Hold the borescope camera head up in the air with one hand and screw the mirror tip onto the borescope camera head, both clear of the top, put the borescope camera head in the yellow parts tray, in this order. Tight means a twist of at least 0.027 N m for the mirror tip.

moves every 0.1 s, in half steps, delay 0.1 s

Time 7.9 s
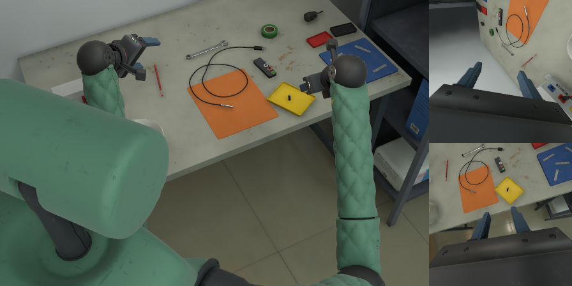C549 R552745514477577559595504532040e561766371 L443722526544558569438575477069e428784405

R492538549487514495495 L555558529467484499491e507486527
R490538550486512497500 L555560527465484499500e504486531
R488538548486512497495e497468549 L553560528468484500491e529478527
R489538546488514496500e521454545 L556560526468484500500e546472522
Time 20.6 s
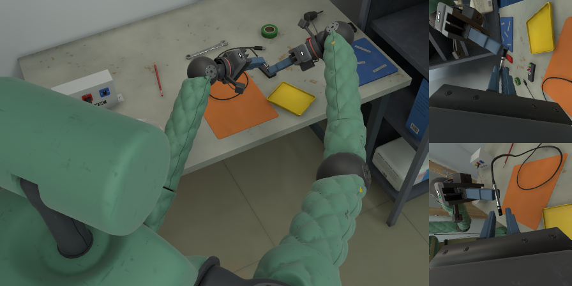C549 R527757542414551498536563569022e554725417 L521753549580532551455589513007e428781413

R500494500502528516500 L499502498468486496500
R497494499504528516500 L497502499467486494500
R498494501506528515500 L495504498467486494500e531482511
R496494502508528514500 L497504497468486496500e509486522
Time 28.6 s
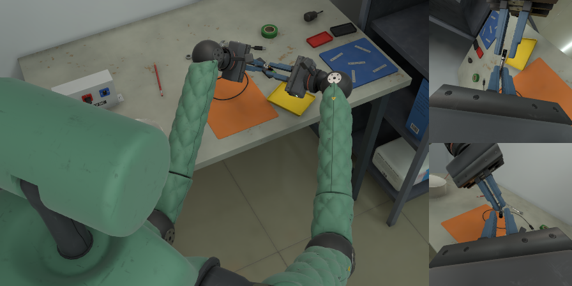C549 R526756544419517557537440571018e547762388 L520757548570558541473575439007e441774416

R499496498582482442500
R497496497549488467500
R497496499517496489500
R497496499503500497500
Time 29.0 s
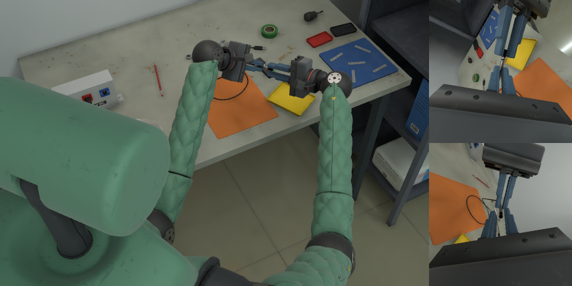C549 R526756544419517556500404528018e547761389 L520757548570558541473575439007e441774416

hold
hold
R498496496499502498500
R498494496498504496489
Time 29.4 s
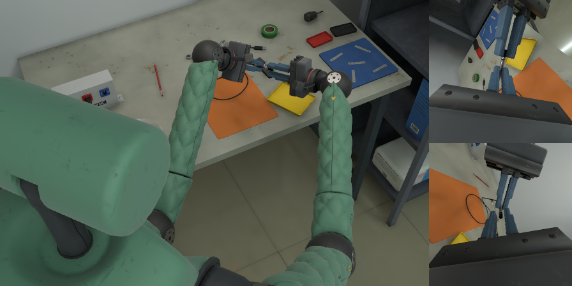C549 R525756544419517556498404527018e547761389 L520757548570558541473575439007e441774416

hold
hold
hold
R499498498493502505500
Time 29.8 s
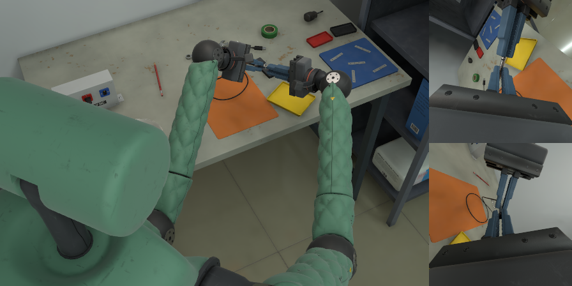C549 R525755544420519558497404528007e548762388 L520757548570558541474575439007e441774416

R499496498463510526497
R499496498429516549500e492492516
R497496499417520561500
R497498499415520561500
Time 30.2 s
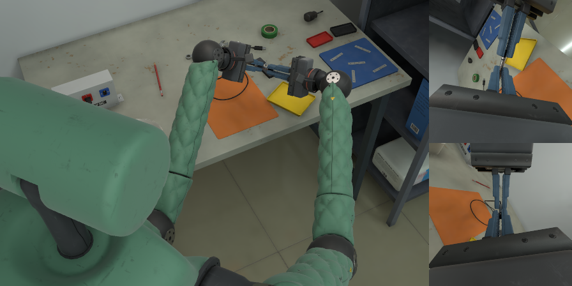C549 R526755544420519557518417553007e547762388 L520757548570558541474575439007e441774416

R499498498413520562500
R499498498413520562500e493490514
R498498496415520561500
R497498497413520562500
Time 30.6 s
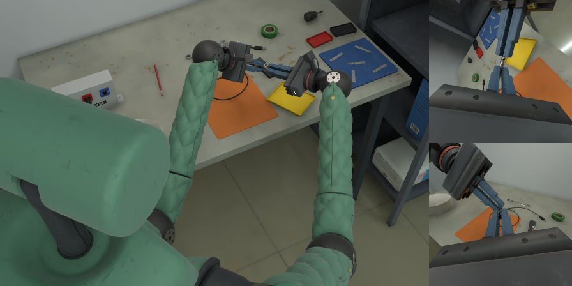C549 R526755544420519557555483582007e547762388 L520757548570559541473574439007e441774416

R497498497412520560500e493490514
R497498497412520560500
R497498497415520561500
R496498495415520561500e495492515 L498496501
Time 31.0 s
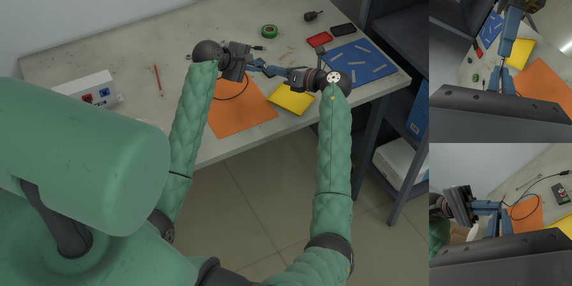C549 R526755544420519558556561557007e546762388 L520757548570559540473574439007e441774416

R496498495413518562500
R494496496411518563500
R496496495413520562500e494492516
R496496495415520561500
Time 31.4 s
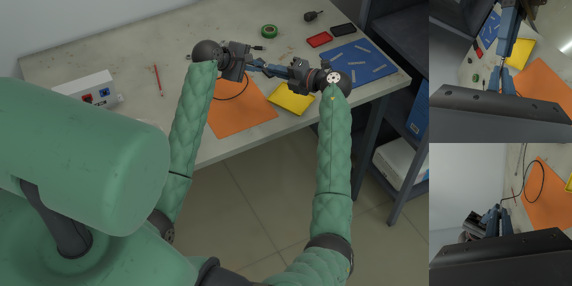C549 R526755544420519558519598495007e546762388 L520757548570559540473574439007e441774416

R496496495413518562500
R497496497413518562500e494490518
R497496497414520564500
R497496497412520565500
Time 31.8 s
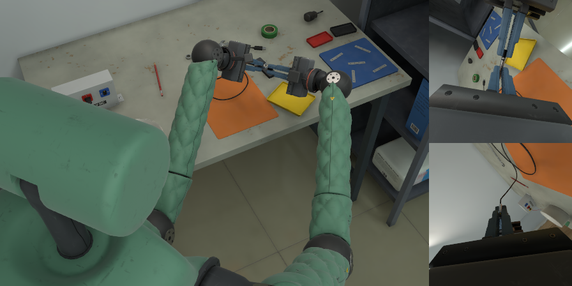C549 R526755544421519558471572437007e545763388 L520757548571558540473575439007e441774416

R497494497413518562500e496486517
R497494497415518561500
R497496497414520564500
R498496496420518557511e492492516
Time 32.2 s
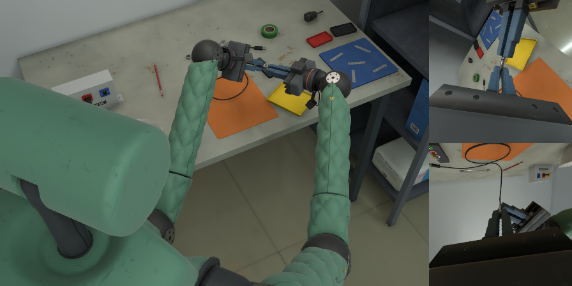C549 R526755544421519558441498419007e545763388 L520757548570558541474575439007e441774416

R499494498450512536500
R497494499484504513500
hold
R497498497507498495500
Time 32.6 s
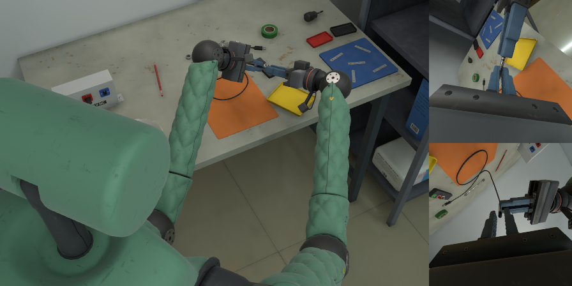C549 R526755544421519558441452435018e544763389 L520757548570558541473575439007e441774416

R498496496539490473500
R499496498570482449500
R499496498583480439500
R499498498587480438500e497490514
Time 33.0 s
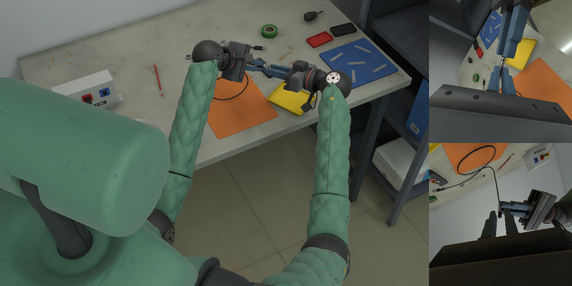C549 R525755544420519557440484422018e545763389 L520757548570558541473575439007e441774416

R499498498587480438500
R497496499587480438500
R499496498589480437500e499488513
R497496499589480437500
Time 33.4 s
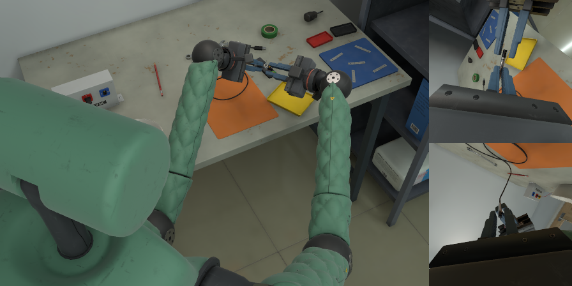C549 R526755544420519557463561429018e546763388 L520757548570558541473575439007e441774416

R495496498587480438500
R499496498587480438500e499490513
R499496498589480437500
R497498499585480439500
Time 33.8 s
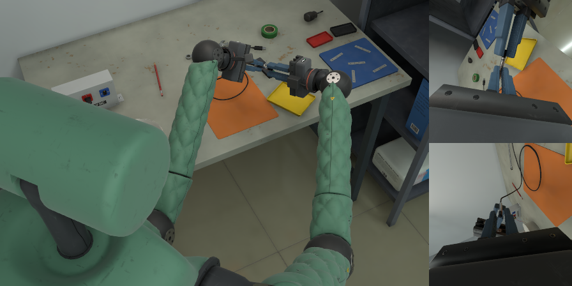C549 R526755544420518557511598484018e546762388 L520757548570558541473575439007e441774416

R497496499585480439500e497488514
R497496499587480438500
R497496497589480437500
R499496498587480438500e497490514
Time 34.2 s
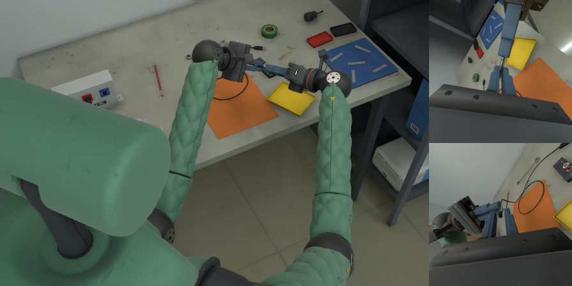C549 R525755544420519557551571549018e546762388 L520757548570558541473575439007e441774416

R499496498587480438500
R497496499587480438500
R499498498588480435500e497490514
R499498498586480436500
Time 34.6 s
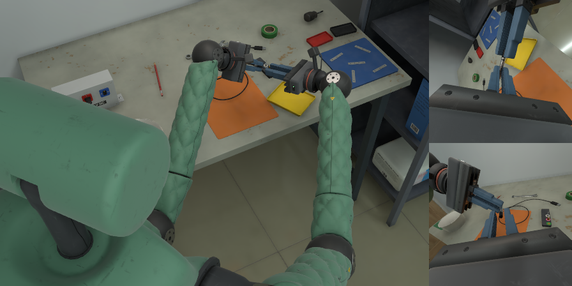C549 R525755544420519557558497581018e547762388 L520757548570558541473575439007e441774416

R497496497587478438500
R499496498589478437500e497490514
R499496498587480438500
R497496499580482443500
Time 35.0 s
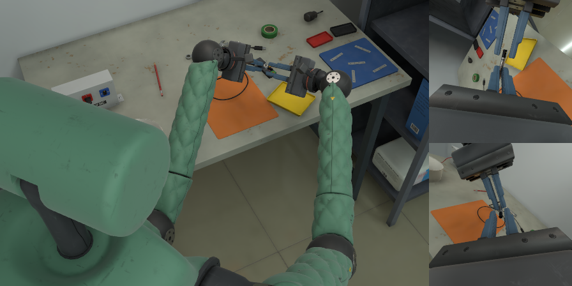C549 R526755544420519557526425561018e547762388 L520757548570558541473575439007e441774416

R497496499550488464500
R498498496514496488500
hold
R497496499500500500500
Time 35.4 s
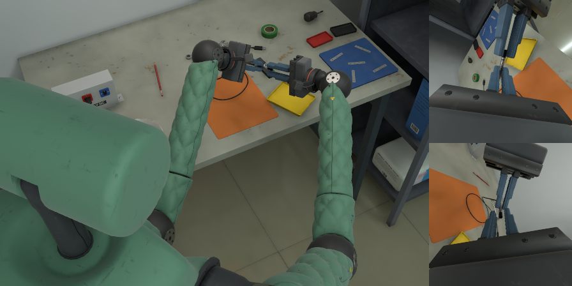C549 R526755544420519557497404528018e548762388 L520757548570558541473575439007e441774416

hold
hold
R498498501499502498500
R496498502499504498488
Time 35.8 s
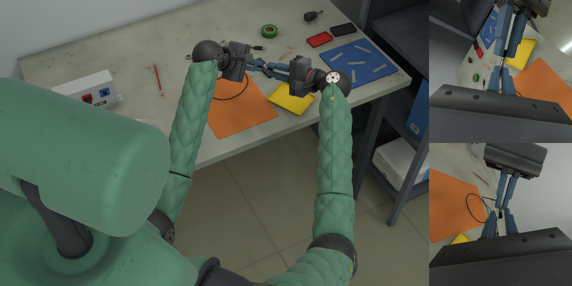C549 R525755544420519557498404528018e548762388 L520757548570558541473575439007e441774416

hold
hold
hold
R499496498494502502500
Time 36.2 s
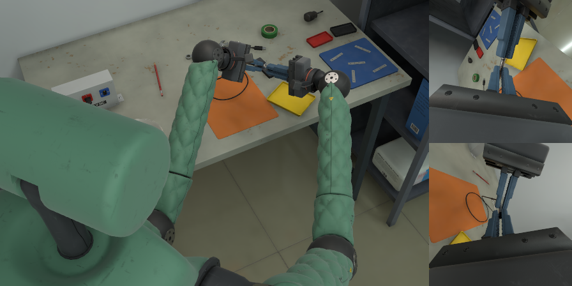C549 R525756544422520559497404529007e548762387 L520757548570558541473575439007e441774416

R499496498463508526500e490490517
R497496499431518553500
R497498499418522562500
R499498498416522563500e494490516
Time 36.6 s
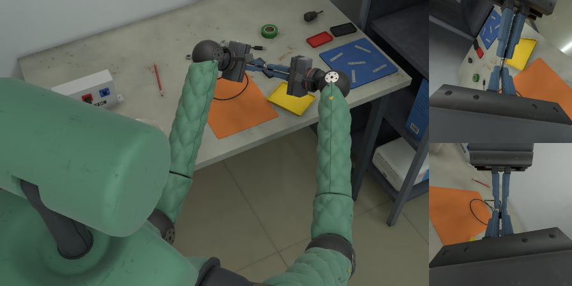C549 R525755544421520559518417553007e547762388 L520757548570558541473575439007e441774416

R499496498415522561500
R497496499415522561500
R497496499414522564500e491494515
R499496498418522562500
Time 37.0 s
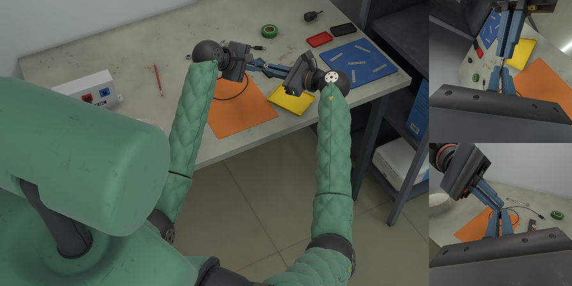C549 R525756544422520559556484581007e547762388 L520757548570558541473575439007e441774416

R497498499416522563500
R497496499414522564500e491490515
R498496496415522561500
R497496497414522564500e491492515
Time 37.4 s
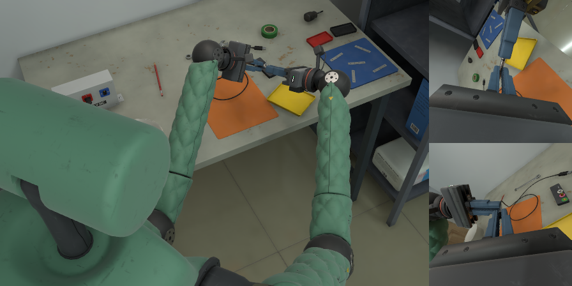C549 R525756544421520559557559557007e546763388 L520757548570558541473575439007e441774416

R497498499414522564500
R497498499413522562500e492490516
R499496498415522561500
R498496496414522564500
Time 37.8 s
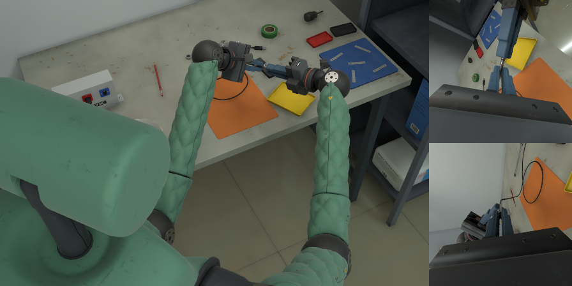C549 R525756544421520558521598495007e545763389 L520757548570558541473575439007e441774416

R499496498416522563500e491492515
R497498499415522561500
R497498499413522562500e490490517
R497496497414522564500
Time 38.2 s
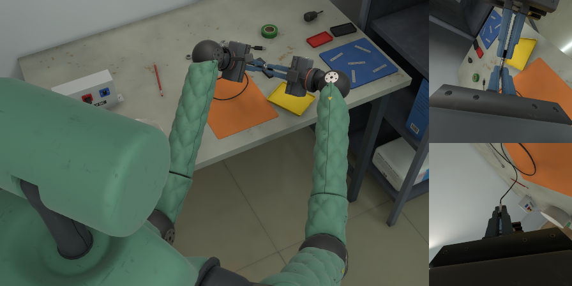C549 R525756544422520559471571436007e543763389 L520757548570558541473574439007e441774416

R497496497416522563500
R497496499417520561500e490490517
R499496498414522564500
R499496498422520558511
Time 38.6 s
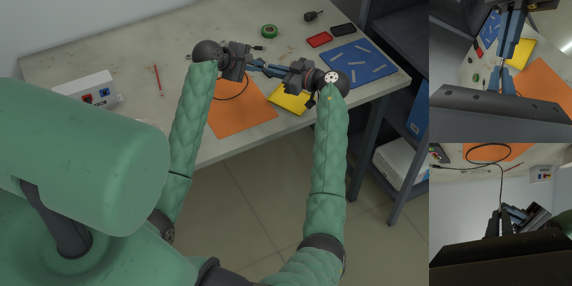C549 R525756544421520558440498420007e541764389 L520757548570558541473575439007e441774416

R499496498450512536500
hold
hold
R497498497507498495500
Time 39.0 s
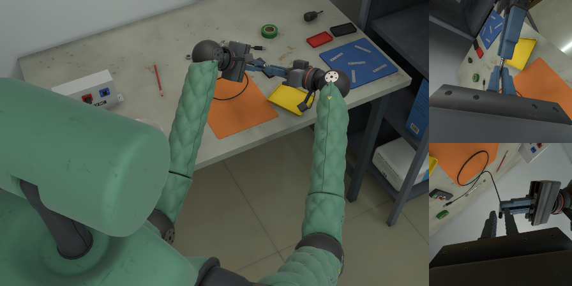C549 R525756544421521558440452436018e541764389 L520757548570558541473575439007e441774416

R497496499537492474500e495490513
R499496498570482449500
R499496498582478438500
R499496498584478437500e505488513
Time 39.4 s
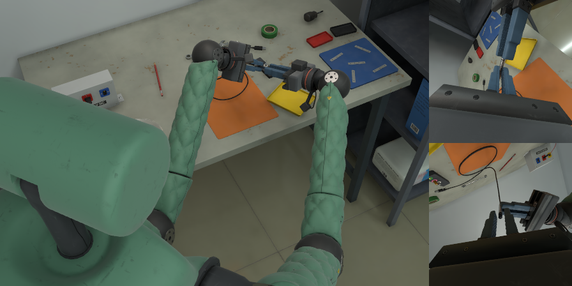C549 R525756544421520558439485422018e541763389 L520757548570558541473575439007e441774416

R499496498586478436500
R497498497585478439500
R497496499585478439500e503488512
R497498499586478436500
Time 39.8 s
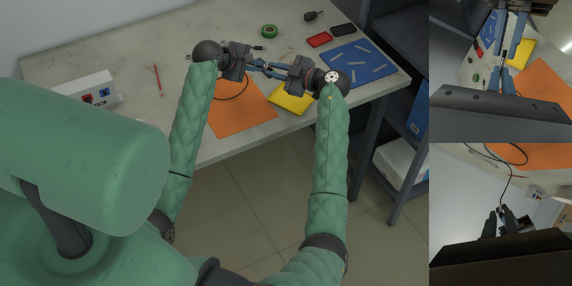C549 R525756544421520558464561429018e543763389 L520757548570558541473575439007e441774416

R499496498586478436500
R498496496586478436500e500490511
R499496498586478436500
R497498499586478436500
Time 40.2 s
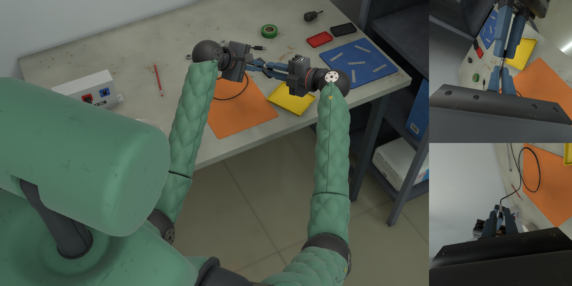C549 R525755544421521558513598483018e545763389 L520757548570558541473575439007e441774416

R499496498586478436500e501490513
R498496496585478439500
R497496499586478436500
R497498499584478437500e499490513
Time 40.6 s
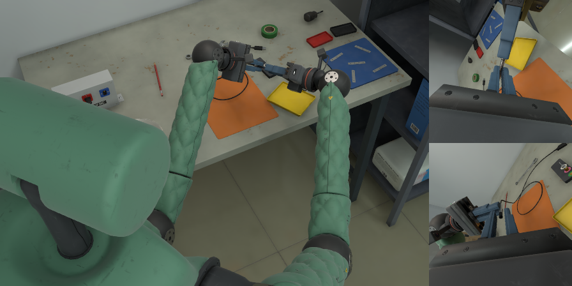C549 R525756544421520558554570548018e545763388 L520757548570558541473575439007e441774416

R497496499586478436500
R497496499587478438500
R499496498586478436500e499488513
R499496498584478437500
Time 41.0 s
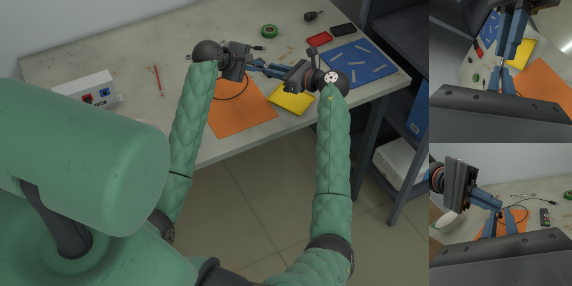C549 R525756544422520559559496580018e547762388 L520757548570558541473575439007e441774416

R497496497586478436500
R499496498586478436500e497490514
R499498498586478436500
R497496499579478441500
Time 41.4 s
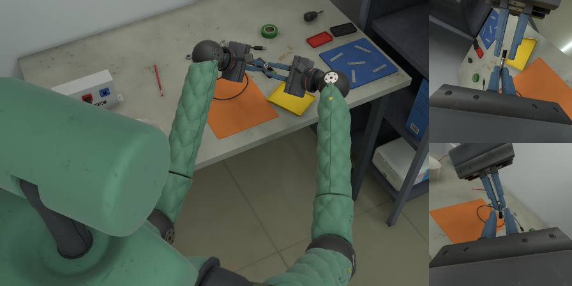C549 R525756544422520559526425561018e547762388 L520757548570558541473575439007e441774416

R499496498549486462500
hold
hold
hold
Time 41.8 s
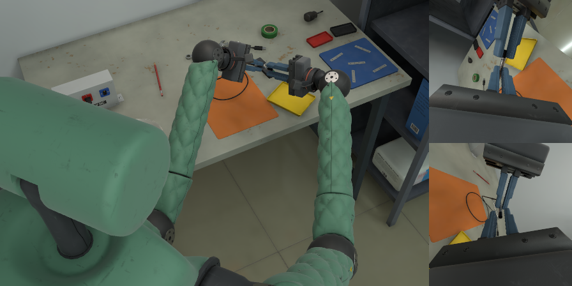C549 R525756544421520558497404529018e548762388 L520757548570558541473575439007e441774416

R497496497500502500500
R498494496499502498488
hold
hold
